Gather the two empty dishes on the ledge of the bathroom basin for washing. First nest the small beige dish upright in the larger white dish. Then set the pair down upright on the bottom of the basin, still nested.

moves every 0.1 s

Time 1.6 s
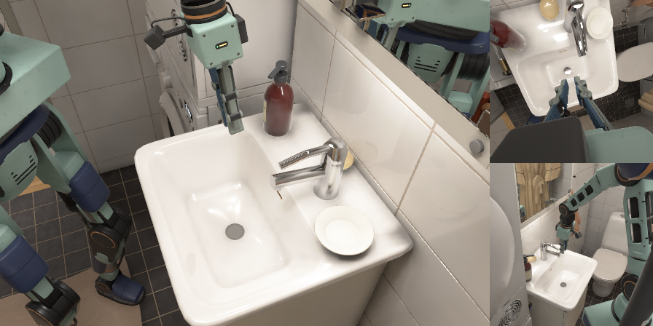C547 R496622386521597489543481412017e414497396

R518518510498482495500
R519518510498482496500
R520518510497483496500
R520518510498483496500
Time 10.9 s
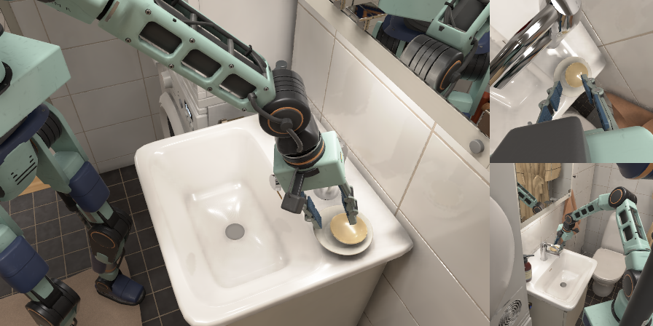C547 R538651357536593505593464488056e440537354

R505498501509512509540
R505501500510513509540
R505503499511513508540
R505506500511512506536
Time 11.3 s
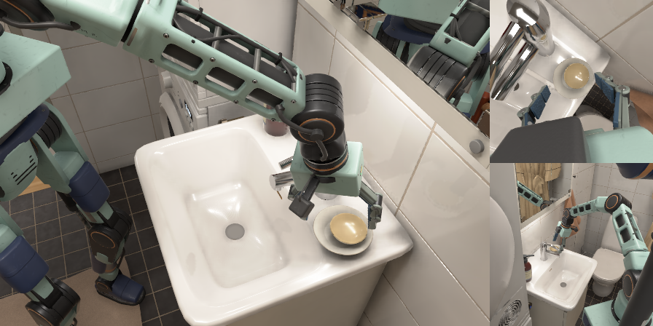C547 R541652357526596514592480466113e444545354

R505507499511513505500
R505509498511513505500
R505510498511513504500
R505509498510512503500
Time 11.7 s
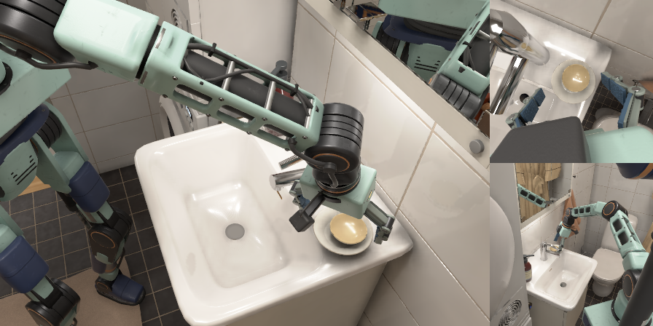C547 R543656357523594525584494446128e446555352

R504507498508510502500
R503505499505506501500
R502504499503504500500
R501502499502502500500
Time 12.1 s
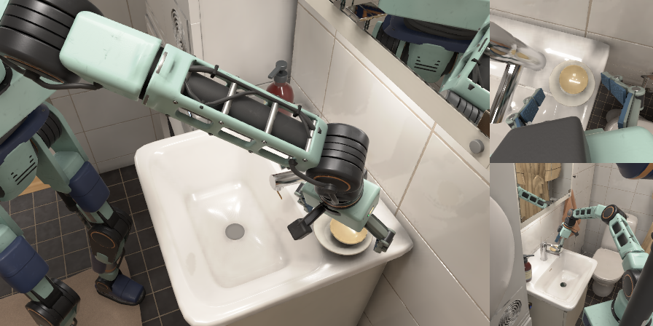C547 R544658356524592530579500438128e447560351

hold
hold
hold
R501506501499500500500
R502512503
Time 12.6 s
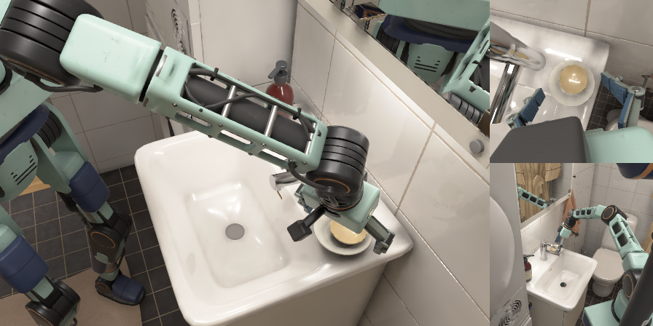C547 R544659356524592530579500438128e447561351

R503513504
R503510503499500500500
hold
R500502501
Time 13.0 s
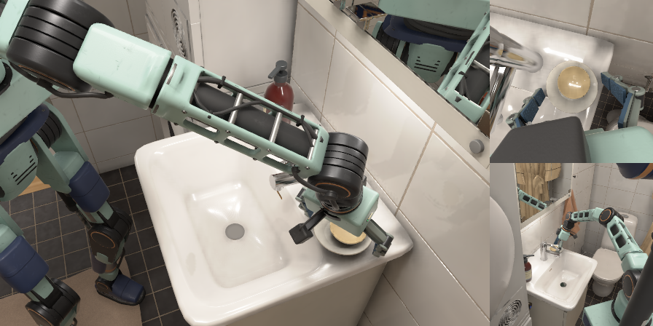C547 R545663358523593529579500438128e449564352

hold
hold
R500500500500500500460
R500500500500500500460
R500500500500500500460
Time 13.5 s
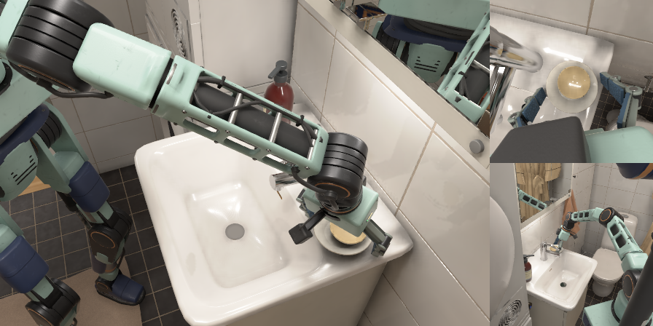C547 R545663357523593529579499438119e449564352

R500500500500500500460
R500500500500500500460
R500500500500500500490
R500500500500500500490
R500500500500500500490
hold
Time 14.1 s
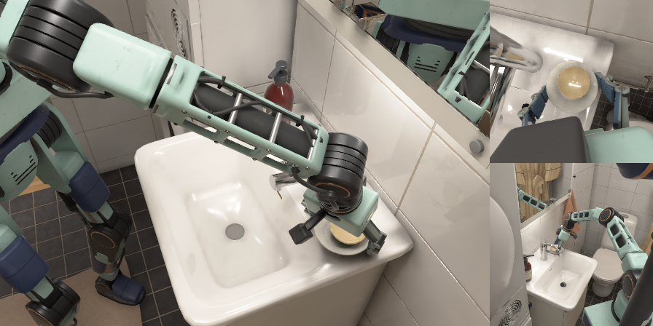C547 R545663357523593529579500438105e449564352

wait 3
R495494498
R488488496500499500500
R476484492500496500500
R464487492501494500500
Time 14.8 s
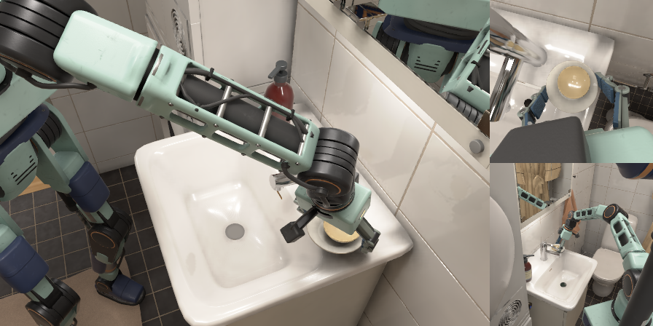C547 R539659356523593529580499440105e445558348

R455495496501493500500
R449503503501492501500
R450512513500492501500
R455519519500493501500
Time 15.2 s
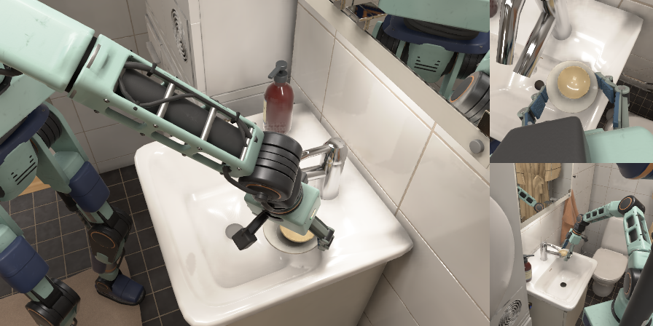C547 R519660357520593532586499449105e433546340

R460525525500494501500
R464527528501495501500
R468530530501496501500
R471532530500497501500
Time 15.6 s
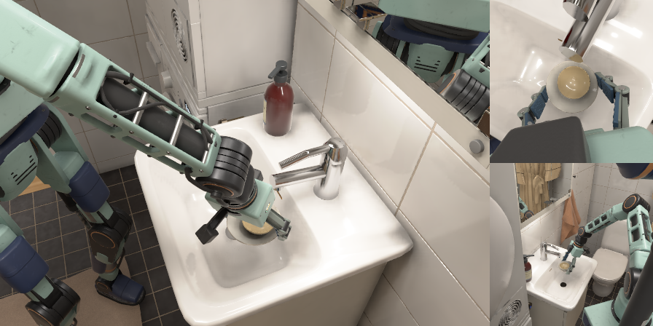C547 R503672369517593533590499456105e430545339

R477530529500497501500
R482527525
R488521517500499500500
R493515510
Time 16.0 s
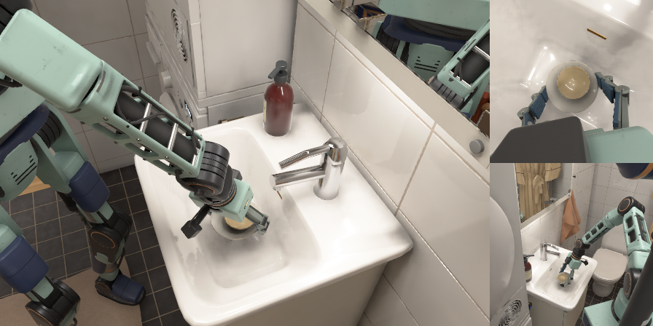C547 R495685379515593534591500459105e434549341

R498507504
hold
hold
hold
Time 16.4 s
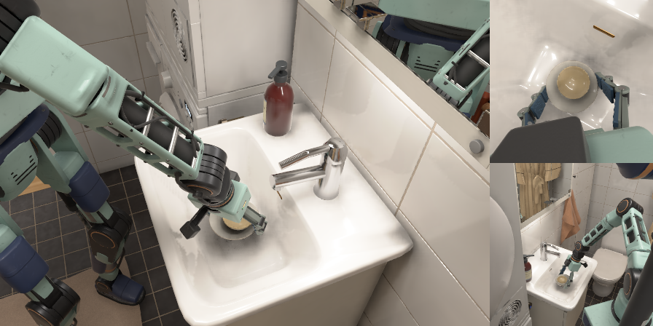C547 R494686380515593534591500459105e435550341

R499507500
R499514500
R499515501500499500500
R500510501
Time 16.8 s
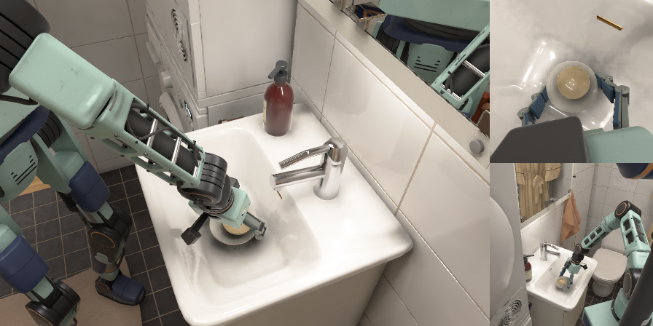C547 R494692381515593534591500459105e436554340

hold
R500501499
hold
R500499500
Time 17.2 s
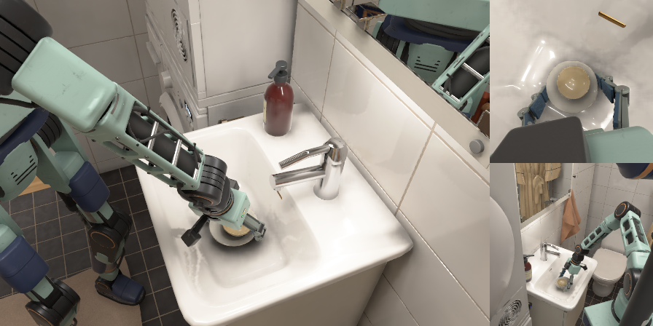C547 R494692380515593534591500459105e437555340

R500500500500500500516
hold
R500500500
hold
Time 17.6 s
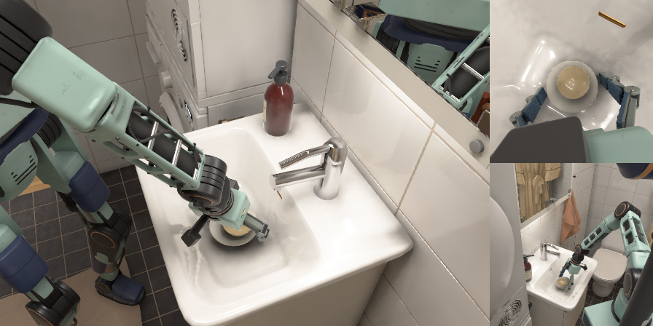C547 R494692380515593534591500459121e437555340

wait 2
R500499500
R499493499
R498485497
R497475495500501500500
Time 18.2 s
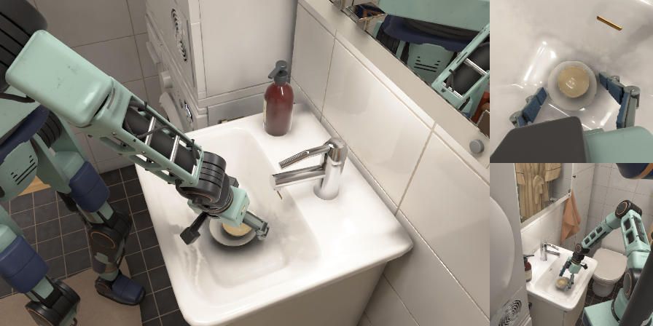C547 R494689380515593534591500459121e435552340

R494468493
R492461491501501499500
R490457491
R489455493
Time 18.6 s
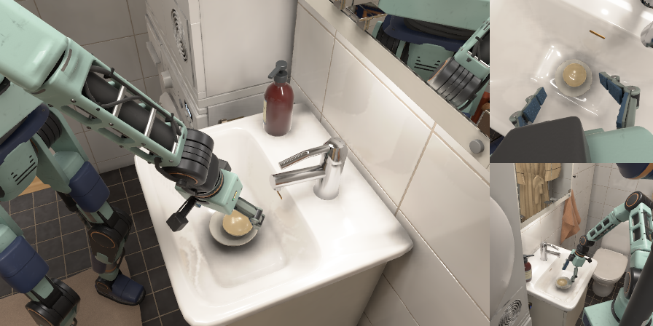C547 R490673376517593534591499458121e426539339

R491455497500500500500
R495460502
R498466505501499501500
R501476507
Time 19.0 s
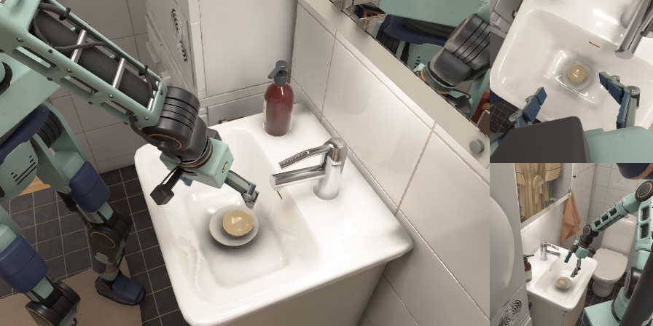C547 R487655376517593533591498458121e417526342

R503484506501499501500
R502492504
hold
hold
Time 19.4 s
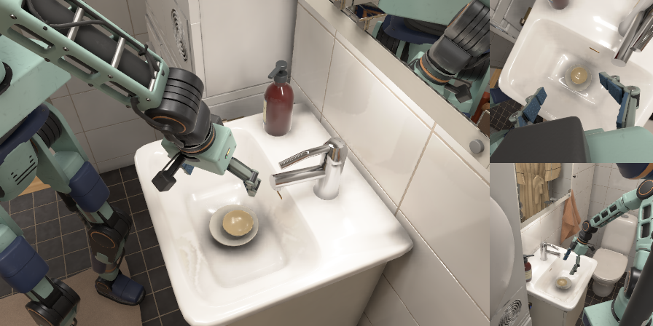C547 R488651378516593534591500459121e416524343

hold
hold
hold
hold
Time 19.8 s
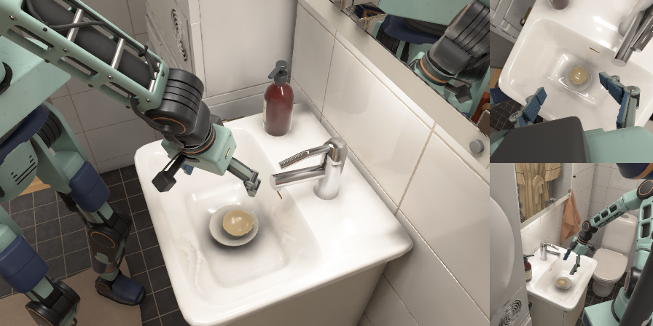C547 R488651378516593534591500459121e416524343

hold
hold
hold
hold
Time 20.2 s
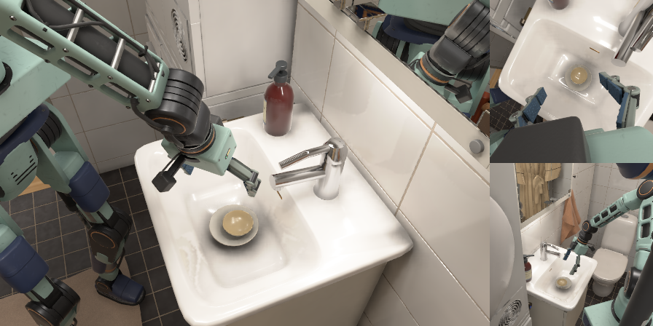C547 R488651378516593534591500459121e416524343

done
